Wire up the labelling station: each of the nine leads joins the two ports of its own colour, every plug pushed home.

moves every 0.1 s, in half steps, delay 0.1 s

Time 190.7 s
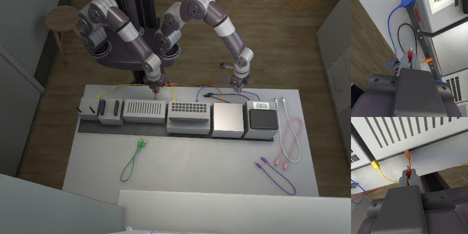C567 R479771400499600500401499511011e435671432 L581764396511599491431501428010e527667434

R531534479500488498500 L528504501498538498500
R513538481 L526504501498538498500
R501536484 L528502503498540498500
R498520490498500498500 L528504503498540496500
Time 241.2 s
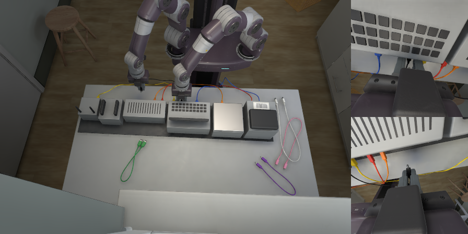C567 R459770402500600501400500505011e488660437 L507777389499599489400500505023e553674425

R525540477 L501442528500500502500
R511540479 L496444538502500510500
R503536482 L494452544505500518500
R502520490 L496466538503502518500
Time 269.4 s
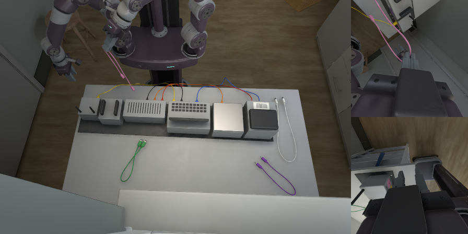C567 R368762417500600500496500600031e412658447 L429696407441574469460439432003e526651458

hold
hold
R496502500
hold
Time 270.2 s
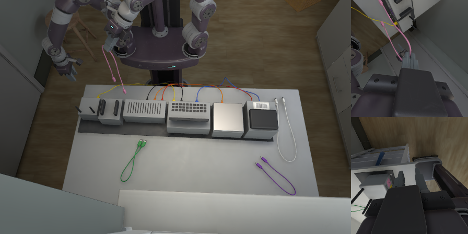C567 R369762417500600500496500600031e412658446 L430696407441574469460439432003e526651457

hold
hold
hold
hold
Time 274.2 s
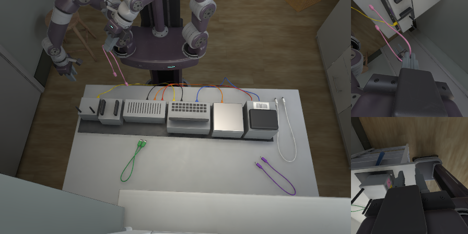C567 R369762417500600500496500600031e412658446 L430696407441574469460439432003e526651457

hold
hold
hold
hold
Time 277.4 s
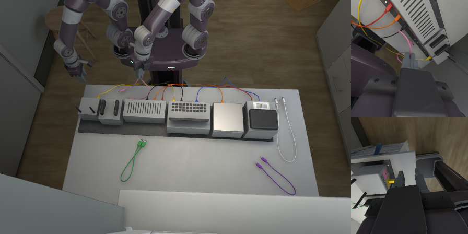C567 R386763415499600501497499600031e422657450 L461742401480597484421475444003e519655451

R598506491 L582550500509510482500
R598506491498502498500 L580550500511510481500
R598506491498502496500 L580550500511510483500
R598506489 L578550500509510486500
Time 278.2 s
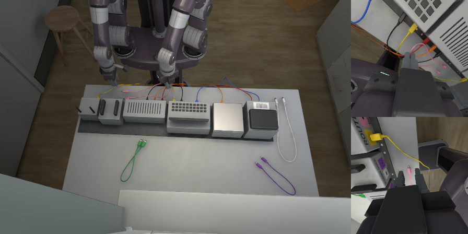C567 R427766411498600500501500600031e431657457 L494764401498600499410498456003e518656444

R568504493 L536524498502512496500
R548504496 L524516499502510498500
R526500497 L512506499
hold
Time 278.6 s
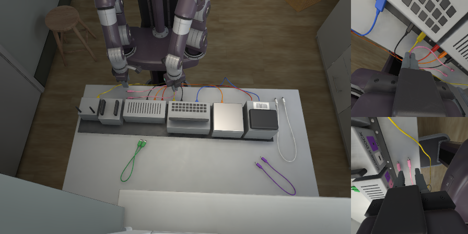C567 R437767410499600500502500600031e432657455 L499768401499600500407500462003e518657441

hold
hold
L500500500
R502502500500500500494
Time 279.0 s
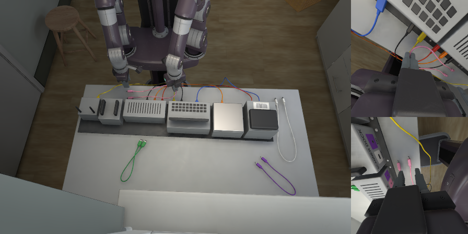C567 R438767410500600500502500600031e432657455 L499768401500600500407500462003e518657441

R502516500500500504500
R502534500498498508500e510504459
R502552500499496512500e517504433 Le498498496
R504562502499496512500e524516425
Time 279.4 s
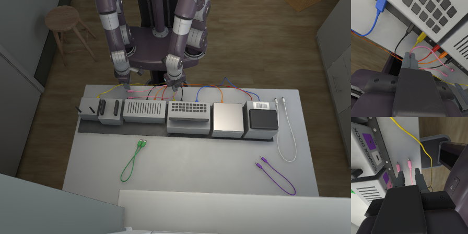C567 R438772410496600500501500600028e433657451 L499768401500600500407500462003e518656440

R504558502500498510500e523526439
R502546502e518524455
R500536502498500502500e512520465
R500528502
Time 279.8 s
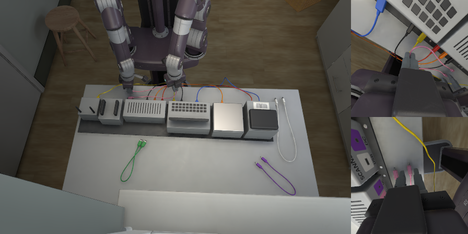C567 R438784410489599500499500600025e438663435 L499768401499600500407500462003e518657441

R500516500
R500506500500500500487
R500504500
R500508502
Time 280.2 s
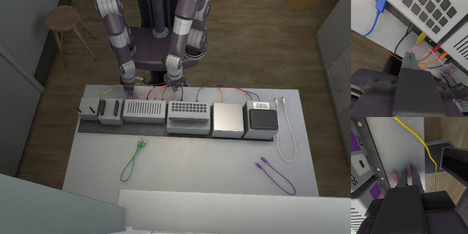C567 R438787410489599500499500600012e438664433 L499768401500600500407500462003e518657441

R500512502
R500512502
hold
R500512502500500500494
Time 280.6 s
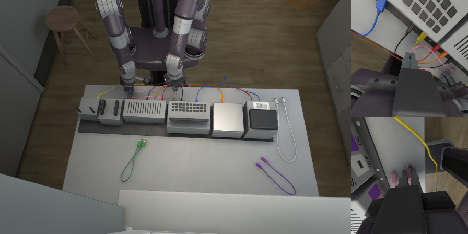C567 R438788410489599500499500600012e439665432 L499768401500600500407500462003e518657441

R500512502500500500494
R500512500500500500494
hold
R500512500
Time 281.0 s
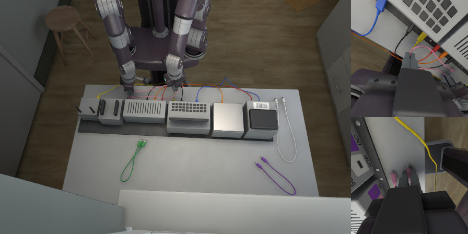C567 R438788410489599500499500600011e439665432 L499768401500600500407500462003e518657441

hold
hold
R498494500500496500500 L500498500500502500525
R494474500500490500500 L498498500
R486456499500480500500 L488496503500512500500
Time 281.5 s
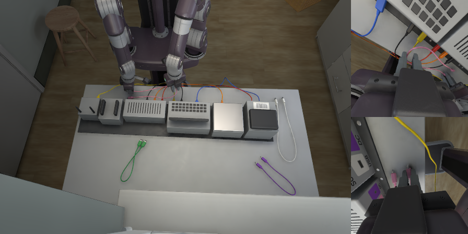C567 R438786410490599499495500600010e438663434 L499768401500600500407500463028e518657441

R480452501502470500500 L476494509500524500500
R476454501502464498500 L467494512500532500500
R472456499502464498500 L463494512500536500500
R466462498500464500500 L463492512500538500500
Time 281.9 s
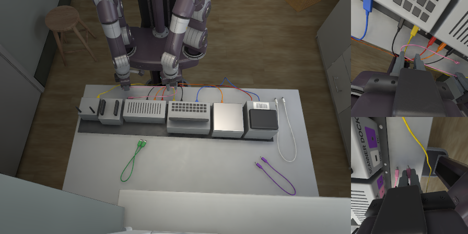C567 R434777410492600498474500597010e434658441 L494767402500600500402500481028e517657442

R460468498500462500500 L463492512500538502500
R454476498500462500500 L463494512500538502500
R452484498500464502500 L463494512500538500500
R450492496500464502500 L463492512500538500500
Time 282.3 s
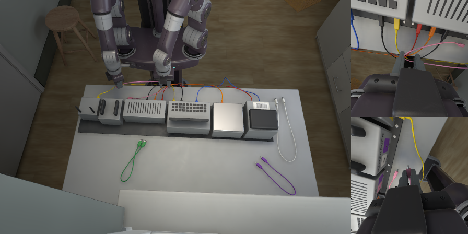C567 R425771409494600495449501586011e431655449 L485765405500600500400500509028e515657442

R448496496500464502500 L463492512500536502500
R448496496500462502500 L460494510500536502500
R448498496500462502500 L460494510500538502500
R448498498500464502500 L462494508502538500500
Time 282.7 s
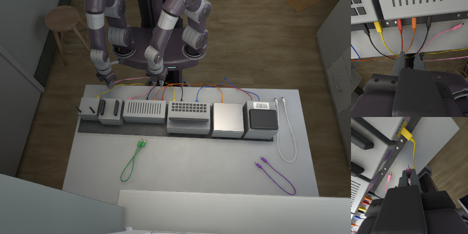C567 R413770408496600494425501566011e427655449 L476764407500600500408500540028e511657442

R448498496500464502500 L462496504502538500503
R448498496500462502500 L460498500500538502500
R450498496498462502500 L462498500500536502500
R448498496498464502500 L462500496500536502500
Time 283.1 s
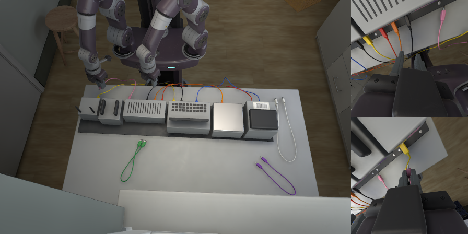C567 R402770407498600492410502543011e423655447 L467763408500600500423500564031e506659440

R448498498498464504500 L462500492500538502500
R450498498498464504500 L461502490500538500500
R452498496498464502500 L463502488500538500500
R458498498500468502500 L465504488500538502500
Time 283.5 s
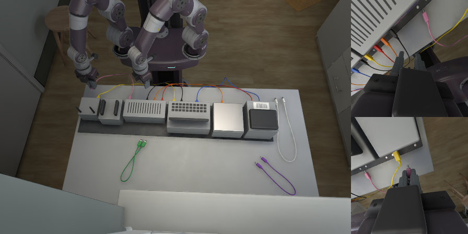C567 R391769406500599490401501517011e418657445 L458764405501600501444500583031e500661437

R468498498500476504500 L463504488500538502500
R484498499500486502500 L463504488498536502500
L465504486498536502500
L465502486500538500500
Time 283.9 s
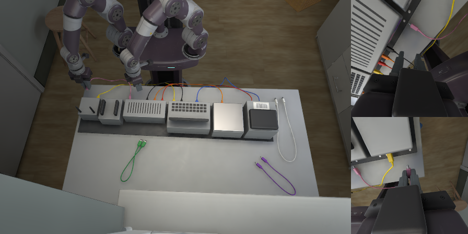C567 R386769406500599490400500505011e416657444 L451765403500600500466500594031e496663435

R502498502 L465502488500538500500
L463504488500536502500
L465504488500536502500
L469502489498532502500
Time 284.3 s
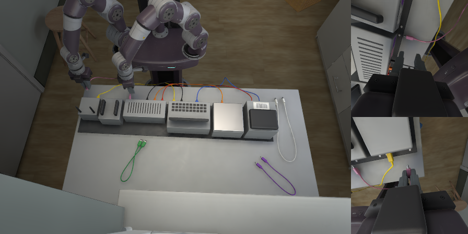C567 R386769406500599490400500505011e416657444 L443766400501600501494499600031e490667432

L476502491498526502500
L488500497500514500500
hold
hold
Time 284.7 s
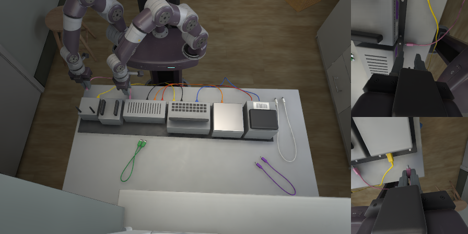C567 R386769406500599490400500505011e416657444 L439767398501600501510499600031e486669430

L502498500500500502500
hold
hold
L502500502
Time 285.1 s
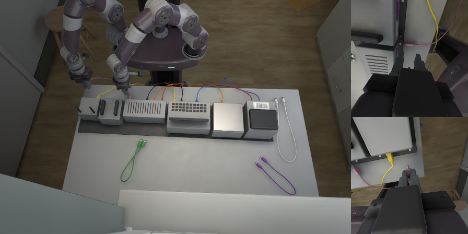C567 R386769406500599490400500505011e416657444 L439766398500600501510499600031e486669430

hold
hold
hold
hold
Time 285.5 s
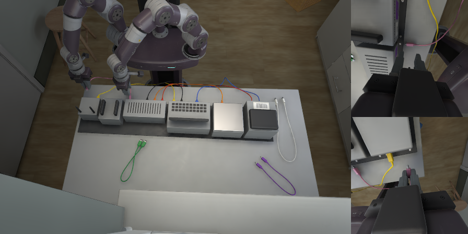C567 R386769406500599490400500505011e416657444 L439767398500600501510499600031e486669430

L502502502500486500494
L500506502500474500500
L500508502500466500500
L500508504500464500500
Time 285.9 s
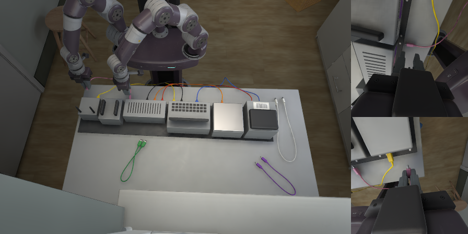C567 R386769406500599490400500505011e416657444 L438768398500600501493499600025e486670430

L500510504500464500500
L500510502500464500500
L500508502500462500500
L502508502500462500500
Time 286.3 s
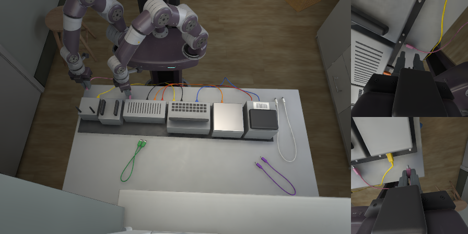C567 R386769406500599490400500505011e416657444 L438770399500600501466499594025e485671429

L502510504500464500500
L500510504500464500500
L500508502498464500500
L500508502498464500500
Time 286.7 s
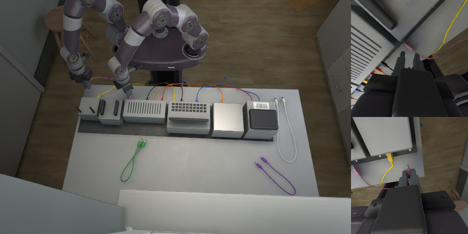C567 R386769406500599490400500505011e416657444 L438773399500600500442500581025e484672429

L502508504500464500500
L502510504500462500500
L500510502500462500500
L500508502500464500500
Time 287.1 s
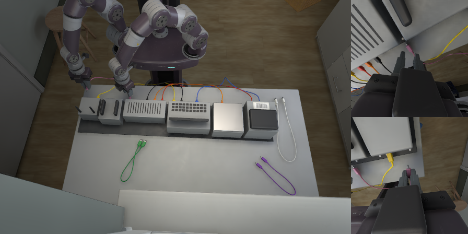C567 R386769406500599490400500505011e416657444 L438775400500600500422500562025e483673429

L500508502500464500500
L500510502500464500500
L500510502500464500500
L500508502500464500500
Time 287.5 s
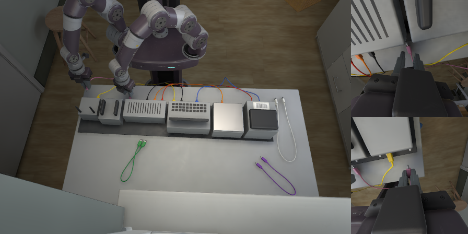C567 R386769406500599490400500505011e416657444 L437777400500600500408500538025e482674428

L500508504500464502500
L500510504500462502500
L502508502500464500500
L502508502500466500500
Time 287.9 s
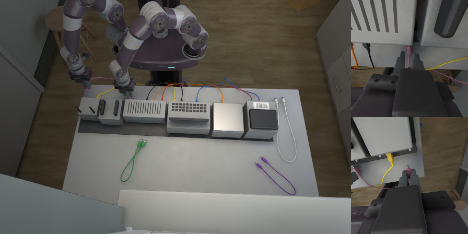C567 R386769406500599490400500505011e416657444 L437779400500600500401500511025e481675428

L500514502500468500500
L500520502500474500500
L502526502500486500500
L502528502
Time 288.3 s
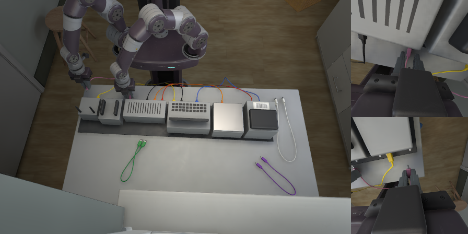C567 R386769406500599490400500505011e416657444 L437784400500600501400500493025e479677427

L502518502
L502506502500500500486
L502504500
L502510500
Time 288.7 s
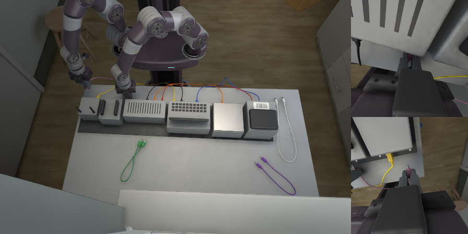C567 R386769406500599490400500505011e416657444 L437787400500600501400500493012e478679426

L502514500
L502514502
hold
L502510502500502500494
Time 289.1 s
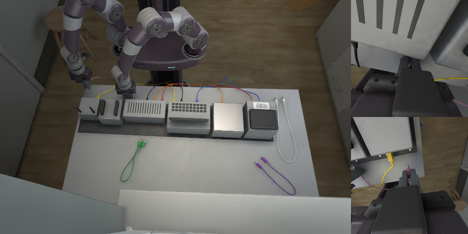C567 R386769406500599489400500505011e416657444 L437788400500600500400500493012e478680426

L502510502500502500494
L502510502500500502494
hold
hold
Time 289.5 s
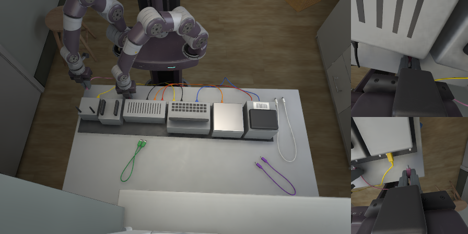C567 R386769406500599490400500505011e416657443 L437788400500600499400500493010e478680426

hold
L502492502502500500500
L502472502
L506442504500504502500
L516424509500510500500
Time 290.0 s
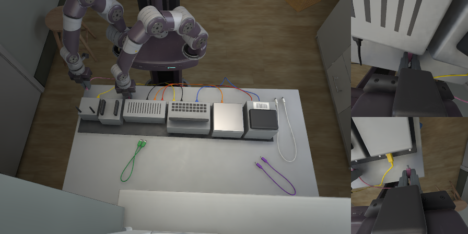C567 R386769406500599490400501505011e416657444 L437784400500600500400500493010e479678426

L532426508500512500500
L548440504500512500500
L560472497500512498500
L560506493500510498500
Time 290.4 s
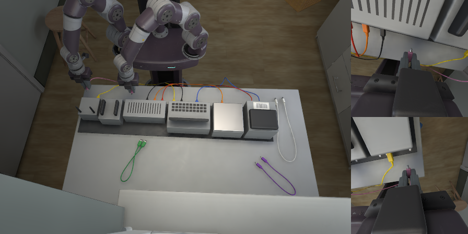C567 R386769406500599490400500505011e416657444 L446771401499600500400499503010e490667432

L541528486
L523536483
L511534485
L503528488
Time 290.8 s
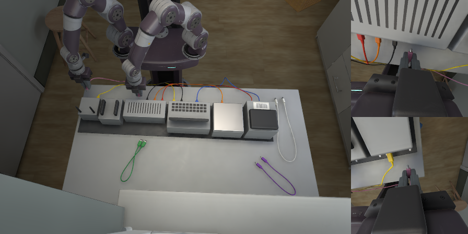C567 R386769406500599490400500505011e416657444 L452777398500600500400500505010e490669428

L502516494
L502504498
hold
hold
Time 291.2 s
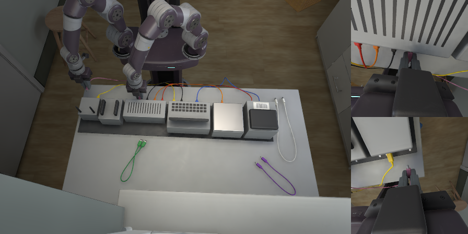C567 R386769406500599490400500505011e416657444 L452780397500600500400500505010e489671427

hold
hold
hold
L500498502
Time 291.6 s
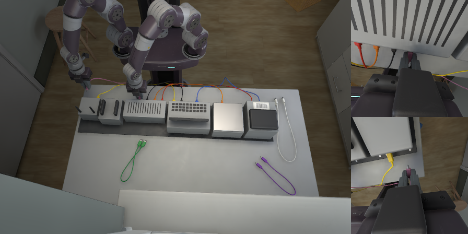C567 R386769406500599490400500505011e416657444 L452780397500600500400500505010e489671427

hold
hold
hold
hold
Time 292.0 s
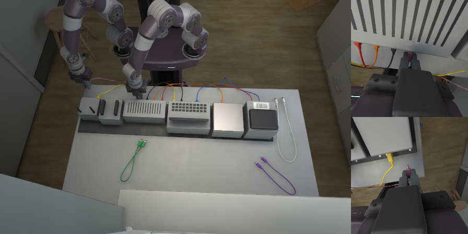C567 R386769406500599490400500505011e416657444 L452780397500600500400500505010e489671427

hold
hold
hold
hold
L502498494
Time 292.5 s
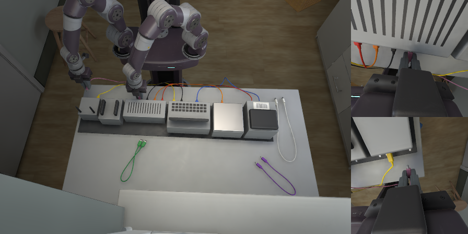C567 R386769406500599490400500505011e416657444 L452780397500600500400500505010e489671427

L503500488
L503500486
L501500488
L501498488
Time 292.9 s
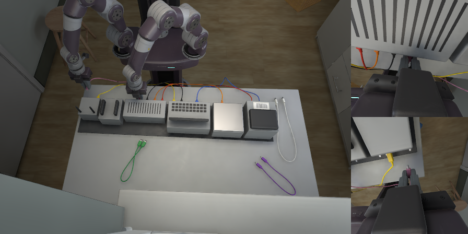C567 R386769406500599490400500505011e416657444 L452780394500600500400500505010e489671426

L501498488
L501498486
L501498482
hold
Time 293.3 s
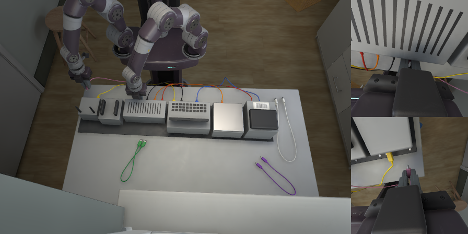C567 R386769407500599489400500505011e416657444 L452780393500600501400500505010e489672424

hold
hold
L501500480
L501500476
L501500474
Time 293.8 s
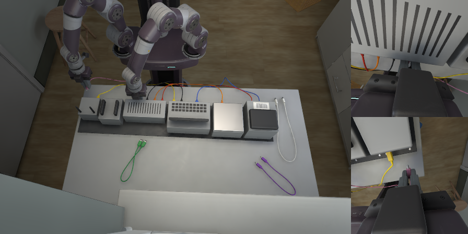C567 R386769407500599489400500505011e416657444 L452780392500600502400500506010e489673423

L501498474
L501498472
hold
hold
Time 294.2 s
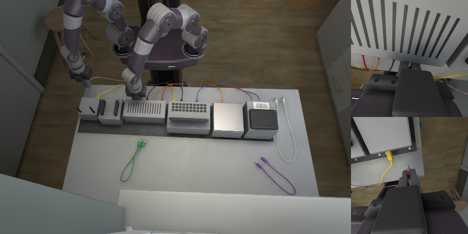C567 R386769407500599489400500505011e416657443 L452780392500600503400500506010e489673422

L500500468
L500500464
hold
hold
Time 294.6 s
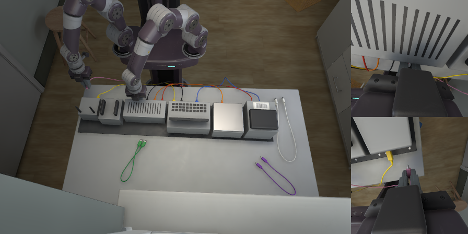C567 R386769407500599489400500505011e416657443 L452780391500600504400500506011e489674421

hold
hold
L500498464
L500498460
hold
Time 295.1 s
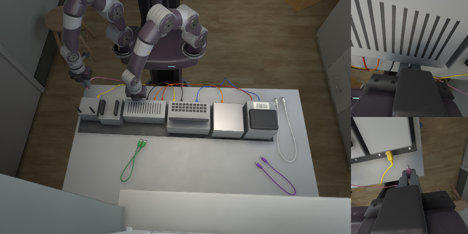C567 R386769407500599489400500505010e416657443 L452780391500600503400500506011e489674421

hold
hold
hold
hold
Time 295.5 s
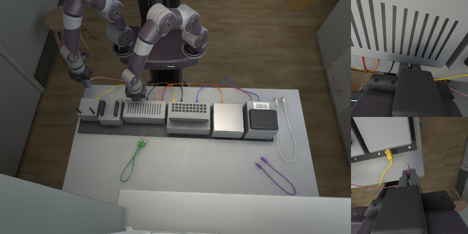C567 R386769407500599489400500505010e416657443 L452780390500600500400500505010e489674422

L503496470
hold
L502496468
L502496464
L502496464
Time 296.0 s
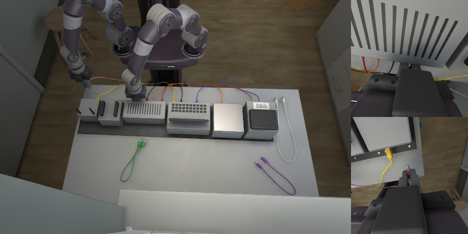C567 R386769407500599489400500505010e416657443 L452780389500600500400500505010e489674421

hold
hold
hold
hold
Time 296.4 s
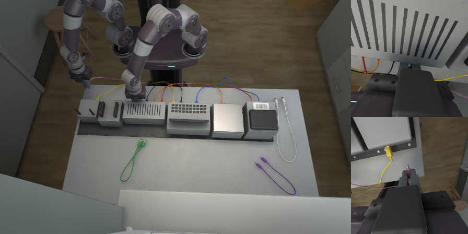C567 R386769407500599489400500505010e416657443 L452780388500600500400500505010e489674421

hold
L505498488
L506498500
L506498504
hold
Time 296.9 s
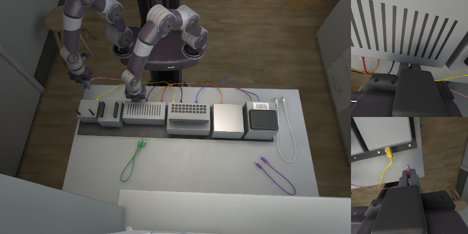C567 R386769406500599490400500505010e416657443 L452780388499600500400500505010e489673422

hold
L506500502502500500513
hold
L504498502
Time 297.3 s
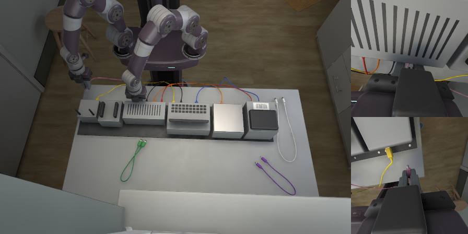C567 R386769406500599490400500505010e416657443 L452780388499600500400499505023e489673422

hold
hold
hold
hold
